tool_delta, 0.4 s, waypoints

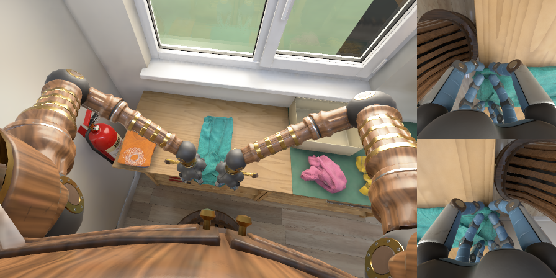R 88 930 261, -6 100 1, -81 -4 -58, 23, tips 0 -21 179, 21 0 179, 0 21 180, -22 0 179. L -71 930 288, 6 100 -1, -58 4 81, 24, tips 0 21 179, 21 0 179, 0 -22 179, -22 0 179. Base. Camera 1790, 0 88 47, 100 0 0

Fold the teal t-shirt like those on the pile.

R499501501500500500483t500508500i491500500m500490499r502500501 L500499502500500500484t500492500i490500499m500509500r502500500 B500500500
